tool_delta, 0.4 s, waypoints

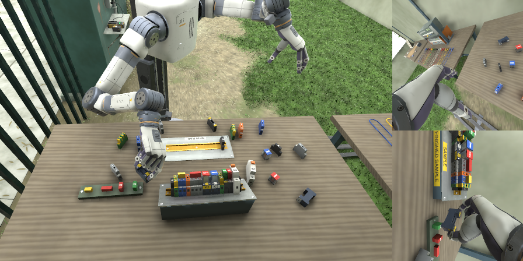R -134 592 380, -47 75 -47, 71 0 -71, 35, tips 16 12 125, 15 79 125, 6 45 63, -10 42 57, -22 41 51. L 366 412 759, 0 100 0, -85 0 53, 96, tips 15 12 123, 21 -106 124, 4 -106 125, -13 -107 122, -28 -104 102. Base. Camera 693, 4 72 69, 100 -5 0

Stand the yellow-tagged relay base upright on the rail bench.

R572480493514501514485t501521497i502480497m500500500r500501499l500501499 L500500500 B500500500
